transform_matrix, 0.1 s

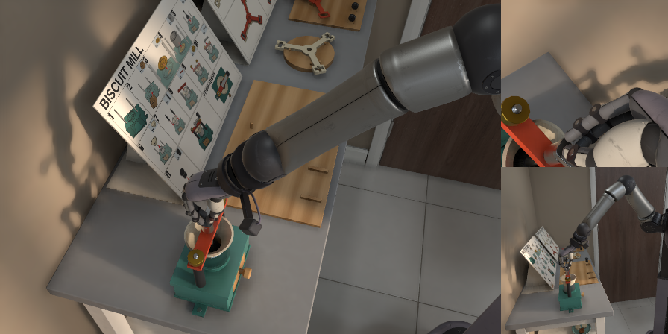R 503 -441 197, 0 0 -100, 68 -73 1, 1, tips 13 33 104, 20 47 105, 5 46 105, -9 34 55. Base. Camera 668 -31 893, -32 -52 -79, -85 53 -1
matrix: 0.731 0.682 0.005 0.503 0.682 -0.731 -0.004 -0.441 0.001 0.006 -1.000 0.197; gripper: 0.001; thumb: 0.013 0.033 0.104; index: 0.020 0.047 0.105; middle: 0.005 0.046 0.105; ring: -0.009 0.034 0.055
base: 0.000 0.000 0.000

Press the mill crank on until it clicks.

matrix: 0.731 0.682 0.005 0.504 0.682 -0.731 -0.004 -0.441 0.001 0.006 -1.000 0.196; gripper: 0.000; thumb: 0.013 0.031 0.104; index: 0.020 0.048 0.105; middle: 0.005 0.047 0.105; ring: -0.009 0.034 0.056
